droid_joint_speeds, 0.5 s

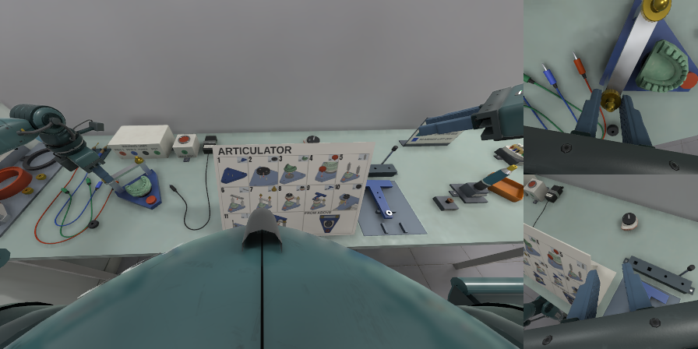R joints 96 99 -81 121 -68 61 -21, 408 -352 318, 53 46 -71, 65 -76 0, 30. L joints 67 74 -77 83 -95 81 -22, 440 499 102, -1 1 -100, -51 -86 0, 24. Torso joints 462. Base. Head 0 52. Camera 104 0 543, 62 0 -79, 0 -100 0

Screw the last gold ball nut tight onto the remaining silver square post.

[0.00, 0.00, 0.00, 0.00, 0.00, 0.00, 0.00, 0.73, -0.03, 0.00, 0.04, 0.00, -0.01, 0.01, -1.94, 0.80, -0.001, 0.000, 0.000, 0.000, 0.00, 0.00]
